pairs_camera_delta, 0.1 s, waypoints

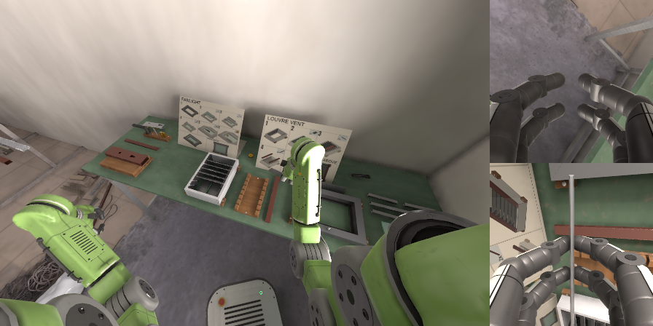R 188 56 724, 1 34 94, -35 88 -32, 0, tips 18 -6 146, 18 8 146, -18 8 146, -18 -7 146. L -566 228 618, -30 41 86, -27 -90 33, 13, tips 18 14 147, 18 -14 147, -18 -14 146, -18 15 146. Base. Camera 746, 0 -65 -76

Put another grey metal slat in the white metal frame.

R: position x=-108 y=-1 z=-4 rotation rx=-0.1 ry=-0.8 rz=+0.3 thumb thumb_x=+0 thumb_y=+13 thumb_z=-6 index index_x=+0 index_y=-19 index_z=-10 middle middle_x=+0 middle_y=-19 middle_z=-9 ring ring_x=+0 ring_y=+18 ring_z=-9 | L: position x=+1 y=+0 z=+0 rotation rx=-0.1 ry=+0.2 rz=+0.1 grip=-1 thumb thumb_x=+0 thumb_y=-1 thumb_z=-1 index index_x=+0 index_y=+0 index_z=+0 ring ring_x=+0 ring_y=+0 ring_z=+0 | base forward=+0 left=+0 turn_left=+0.0
